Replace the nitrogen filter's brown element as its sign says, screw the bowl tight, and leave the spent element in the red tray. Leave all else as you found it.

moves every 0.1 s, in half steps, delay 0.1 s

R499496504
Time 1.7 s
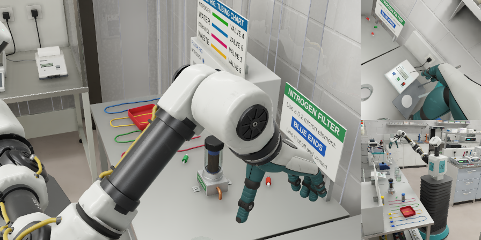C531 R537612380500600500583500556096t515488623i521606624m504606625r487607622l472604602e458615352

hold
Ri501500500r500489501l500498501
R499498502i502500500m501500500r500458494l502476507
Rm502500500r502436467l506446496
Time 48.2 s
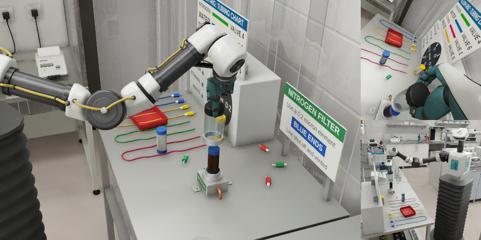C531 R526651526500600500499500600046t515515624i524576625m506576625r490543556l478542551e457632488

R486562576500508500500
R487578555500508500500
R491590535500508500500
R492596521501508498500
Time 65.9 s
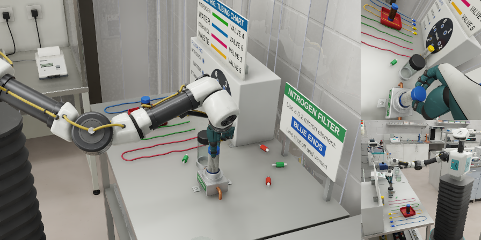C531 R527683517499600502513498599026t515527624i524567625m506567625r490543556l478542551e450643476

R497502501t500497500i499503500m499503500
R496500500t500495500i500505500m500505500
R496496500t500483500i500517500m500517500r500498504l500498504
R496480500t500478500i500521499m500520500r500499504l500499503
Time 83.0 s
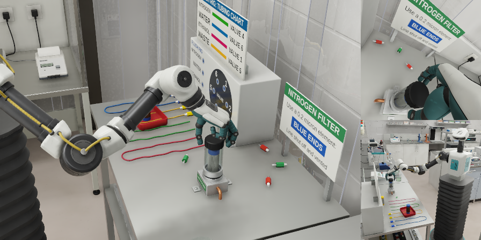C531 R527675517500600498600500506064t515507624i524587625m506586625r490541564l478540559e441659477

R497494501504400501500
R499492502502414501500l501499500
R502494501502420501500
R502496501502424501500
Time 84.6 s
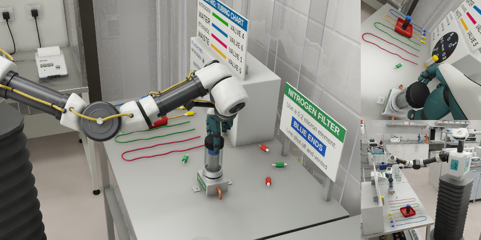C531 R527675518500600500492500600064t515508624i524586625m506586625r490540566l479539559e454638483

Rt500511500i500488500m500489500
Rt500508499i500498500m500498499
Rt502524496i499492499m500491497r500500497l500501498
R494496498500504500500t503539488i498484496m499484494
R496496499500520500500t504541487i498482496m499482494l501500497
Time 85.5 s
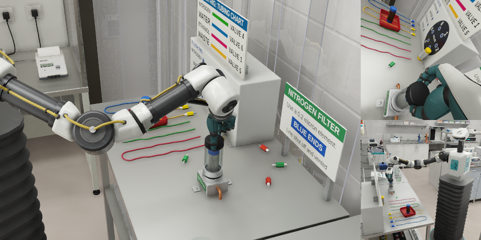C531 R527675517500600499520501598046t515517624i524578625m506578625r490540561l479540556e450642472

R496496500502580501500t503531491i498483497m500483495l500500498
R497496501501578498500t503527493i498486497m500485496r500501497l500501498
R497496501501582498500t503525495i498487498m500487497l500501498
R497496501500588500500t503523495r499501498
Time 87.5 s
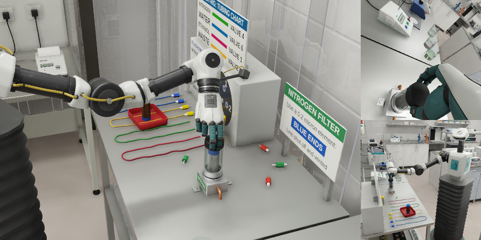C531 R527676518501600500501500400047t514516624i524577625m506577625r490543556l478542551e450642522

Rt504530493i498487498m500486496
Rt502515498i499493499m500493498
Rt499500500i501500500m500499500
R496496499500498500500t500498500i500502500m500502500
R496496500500496500500t500496500i500504500m500504500
R496496500500480500500t501491500i500510500m500510500r500499502l500499501
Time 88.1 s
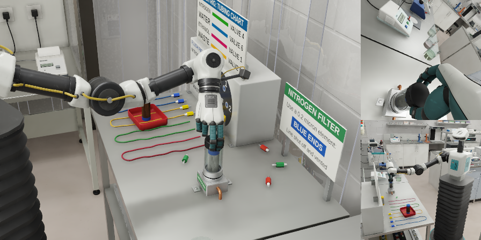C531 R527676518500600500501500400050t514513625i524578625m506578626r490543556l478542551e450641522

R496496500500452500500i500508500r500500504l500499504
R496496500500434500500t501495500i500505500m500505500r500499504l500499503
R496496500501420498500t501500500r500497504l501499506
R496496499501404498500t500502500r500497504
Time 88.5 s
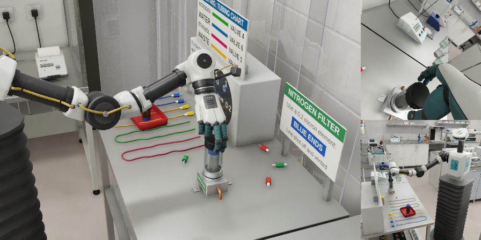C531 R527676518500600500532500405067t515505625i524587625m506587626r490543559l478540554e446651516

R496496499500394500500r500499503
R498496499500392500500r500500502l500500502
R500496500500390500500r500500502
R497494501500390500500r500500502
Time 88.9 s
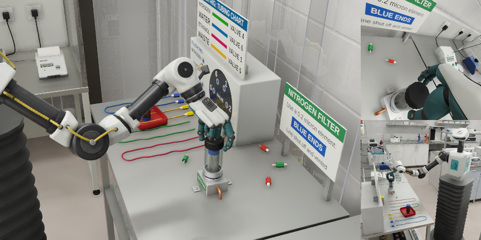C531 R527676517500600499589499454065t515507625i524587625m506587626r490540563l479540558e441662493

R497494503502390501500r500500502
R497494503504394501500
R497494503504402501500r500500501
R497494501502412501500
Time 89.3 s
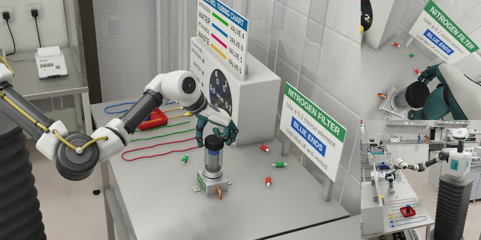C531 R527676518500600499594500534065t515507625i524587625m506587626r490540565l478540559e441651464

R500494500502420501500
R503494499502422501500
R502496501502422501500
R499496502500422500500
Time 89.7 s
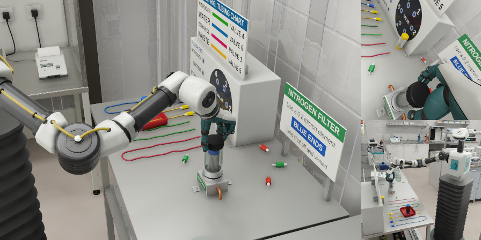C531 R527676517500600499555501583065t515507625i524587625m506587626r490540566l478540559e445642461

R499496502500424500500
R497496501500428500500
R495496502500448500500
hold
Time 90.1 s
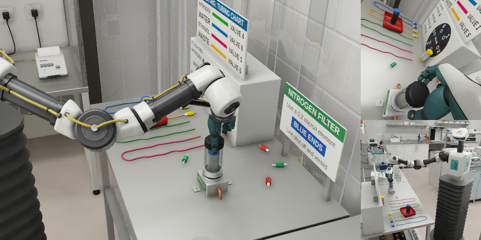C531 R528676517500600500502500600065t515507625i524587625m506587626r490540566l478540559e453640480

R494494500
R494494498501500498500
hold
Rt500502500i500498500m500498500
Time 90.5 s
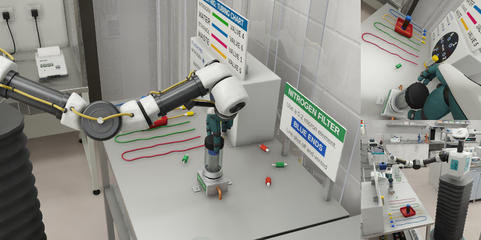C531 R527675518500600500492500600065t515507625i524587625m506587626r490540566l478540559e454638484

Rt500511500i500488500m500488500
Rt500511500
Rt500511500i500490500m501490500
R494496500500502500500t500505499i499499499m500499499
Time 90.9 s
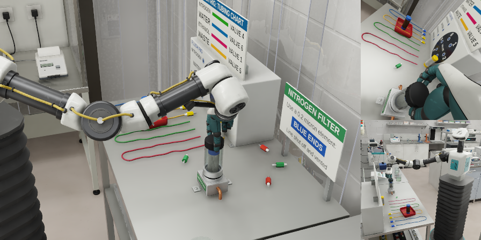C531 R527675518500600500492500600050t515513625i524578626m506578626r490540566l478540559e454638484

Rt502522496i498492499m500492497r500500498l501500498
Rt503537489i498484496m499485494r500500497
R496496499498514499500t504540487i498481496m500482494l501500497
R496496500498532499500t504542486i498477495m500478493r500500497
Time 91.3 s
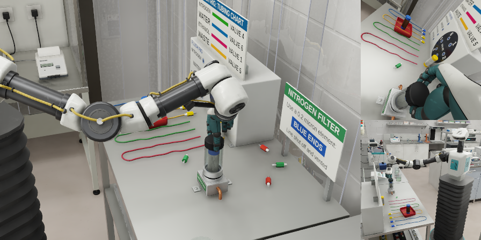C531 R527676518500600500493500600047t515516624i524578625m506577625r490540564l479540558e454639483

R496496499500554500500r500500497l500500498
R496496499500570500500t504541486l500500498
R496496499501578498500t504537489i498480496m499481495r500500497l500500498
R496496500501580498500t504532491i498483497m499484496l500501498
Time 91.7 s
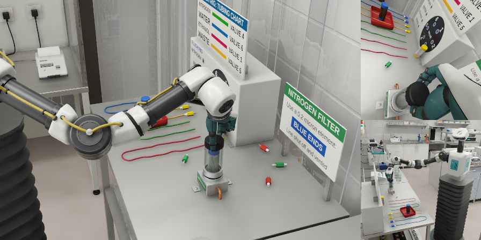C531 R527676518500600499530501596046t514516624i524577625m506577625r490540561l479540555e449642469

R496496500500578500500t504528493i498485497m500486496r500501497l500501498
R497496501500580500500t504523495i498487498m500487497l500501498
R497496501500586500500t504521496m500488497l500501498
R497496501500590500500t503521496i498488498r499501498
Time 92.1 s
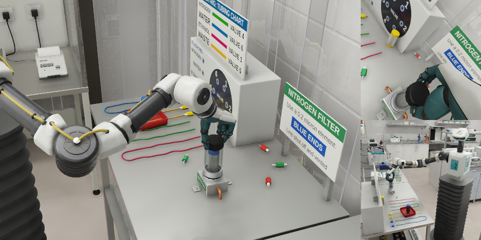C531 R527676518500600499578500562047t514516624i525577625m506577625r490541558l479541553e443644459

R497496501500600500500t503523495i498487498
R497496501500608500500t503528493i498485497m500486496r500501499
R499496502500610500500t504534491i498482497m500483495r500502499
R497496501497610501500t504538489i498480496m500482494
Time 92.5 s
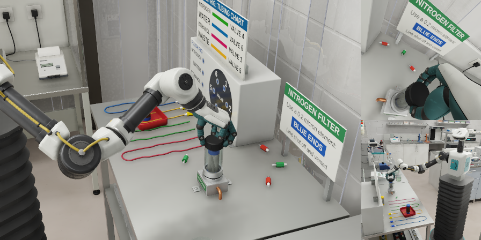C531 R527676517500600501600500494047t515515624i524577625m506577625r490541556l478542551e440659476

R497496501497610501500i498481496
R497496501497612501500t504536489i497483496m500484495
R497496503497602501500t505534491i497485497m500485496
R497496501499592502500t505531492i498486497m500487496
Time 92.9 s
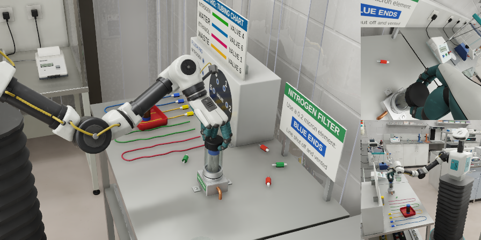C531 R527676518501600501563500423046t514515624i525576625m506576625r490543556l478542551e443659506

R497496501499580502500t506528494i498487498m500488497
R496496500499562502500t506527494i499488498
R497496503500540500500t507526495i498489498m500489497
R497496503500520500500t506525495
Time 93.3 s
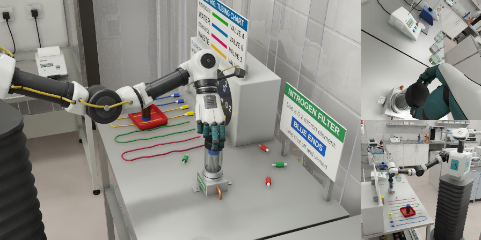C531 R527676518501600500509500400047t513515624i524576625m506576625r490543556l478542551e449645520

Rt507525495
Rt507527494i499488498m500488497
Rt507530493i499486497m500487496
Rt504520497i499491499m500491498
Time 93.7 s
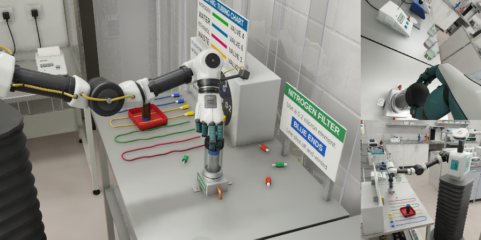C531 R527676518501600500501500400047t514515624i524576625m506577625r490543556l478542551e450642522

Rt501505500i499498500m500498500
R497496501501498503500t500498500i499502500m500502500
R497496501501496503500t500496500i500504500m500504500
R497496501499486502500t501494500i500507500m500507500r500499501l500500501
R495496502499460502500t501492500i500509500m501510500r500498504
R493494502500438500500t501495500i500506500m501506500l501498505
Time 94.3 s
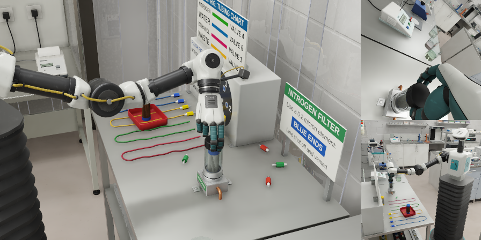C531 R528676517501600499505499400055t513511624i524581626m506581625r490543556l478542551e449643521

R494494500500426500500t501498500r500499507l500499503
R494496500502410501500t501501500r500499505l501497504
R496496500502398501500r500499504l501498503
R497496501500394500500r500500502
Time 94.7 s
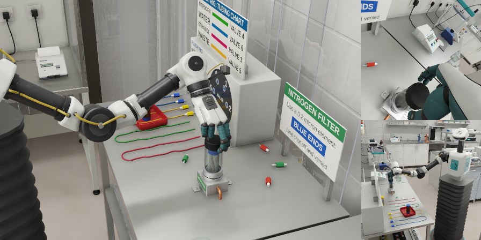C531 R527676518500600500557500418066t515506624i524586626m507587625r490541563l478540555e443658508

R498494499500394500500r500500502l500500502
R497494501500390500500
R497494503502390501500
R497494503502392501500r500500501l500501501
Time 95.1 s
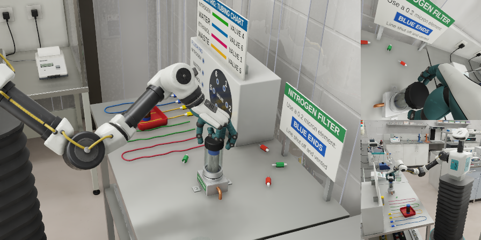C531 R527676517500600499599500485065t515507624i524586626m507587625r490540565l479538558e440660481

R497494501502396501500
R497494501504408501500
R500494500504418501500
R502494501502422501500
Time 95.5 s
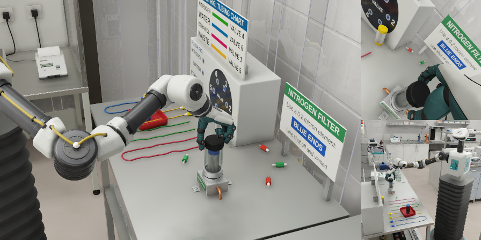C531 R527676517500600498581501559065t515507624i524586626m507587625r490540566l479539559e442645459

R502494501502424501500
R500496500502422501500
R499496502500422500500
R497496501501426498500
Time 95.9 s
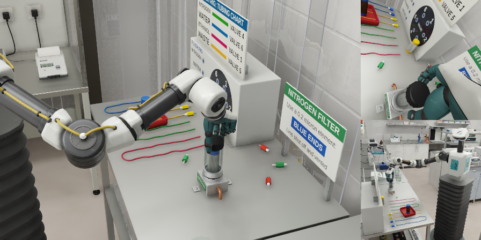C531 R527676517500600499534501594065t515507624i524586626m507587625r490540566l479539559e448642467

R495496502501438498500
R495496502500466500500
hold
R494494498
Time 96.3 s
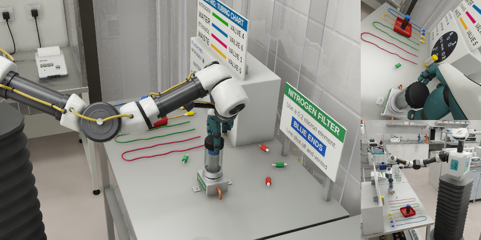C531 R527676518500600501492499600065t515507624i524586626m507587625r490540566l479539559e454638484

hold
hold
Rt500510500i500491500m500490500
Rt500512500i500489500m500488500
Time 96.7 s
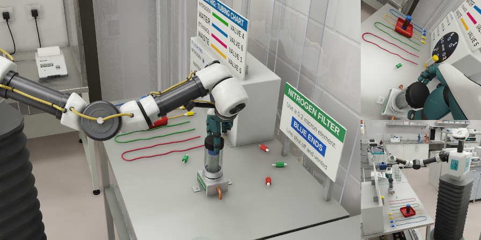C531 R527676518500600500492500600065t515507624i524586626m507587625r490540566l479539559e454638484

Rt500512500i500489500m500488500
Rt500504499i500499499m500498499r500500499
R494496498500502500500t501520496i499493498m499492497r500500498l500500498
R494496498500506500500t503535491i498485497m499485495r500500497
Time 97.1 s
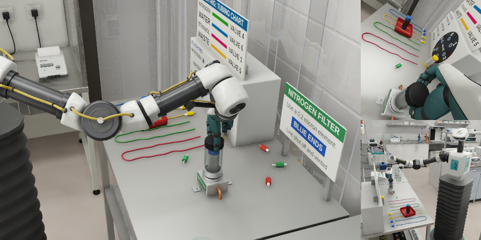C531 R527676518500600500492500600050t515514625i524578626m507578626r490540566l479539559e454638484

R496496499498520499500t504541487i498481496m499481494r500500497l501500497
R496496499499538497500m500481494r500500497
R496496499501558498500t505542486i498477495m500477493r500500497l501501498
R496496499500574500500r500500497l501501498
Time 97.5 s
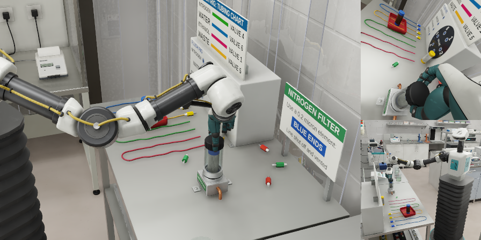C531 R527676517500600499507501600046t515517624i524578625m506578625r490540563l479539556e452641477

R496496500500580500500t504539487i498478496m499478494r500500497l500500498
R496496500501580498500t504537488i497480496m499480494r500500497l500500498
R496496500503578499500t504533491i498483497m499483495l500500498
R496496500502580501500t504529493i498485498m500484496r500501498l500501498
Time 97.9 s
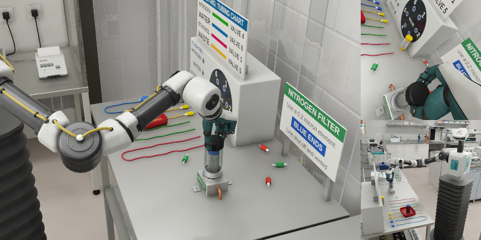C531 R527676517500600499560500580046t514517624i524578625m506577625r490540559l479540554e444642460

R497498501500588500500t503527494i498486498m500485496l500501498
R497498501500592500500t503525494m500486496r500501498
R497498501500602500500t503524495i498487498r499501499l500501499
R500498500500610500500m500487497
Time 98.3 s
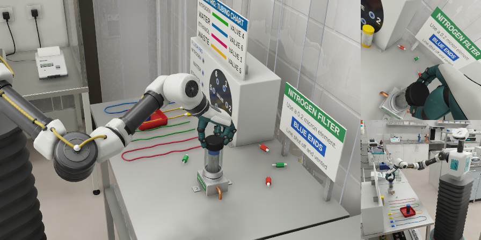C531 R527676517500600500596500528047t515516624i524578625m506578626r491541557l479541552e441651464

R499498502497612501500t503529493i498485497m500485496r499502499
R497498501497610501500t503533491i498484497
R497498501497610501500m500485495
R497496501499608502500t503534491
